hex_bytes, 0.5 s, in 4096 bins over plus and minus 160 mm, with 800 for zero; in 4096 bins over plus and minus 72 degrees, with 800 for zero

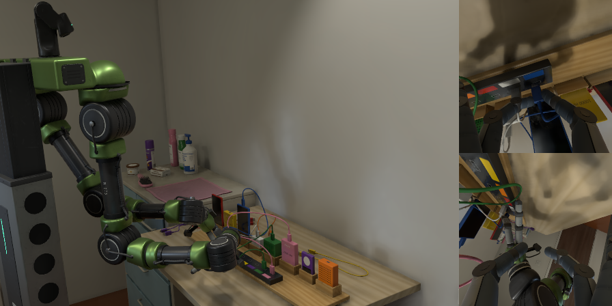R -84 638 1460, -37 45 81, -70 43 -57, 66, tips 0 -21 146, 12 103 128, -12 21 146. L -61 686 1627, 47 80 37, -27 -27 92, 55, tips 0 17 144, 12 -104 128, -12 -7 141. Base. Camera 748, -1 23 97, 100 5 0

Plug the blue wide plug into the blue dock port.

8087F98048008008007938008008008008008008008008007CE83C7AC800800800AE0800800800800800800800800800800800800
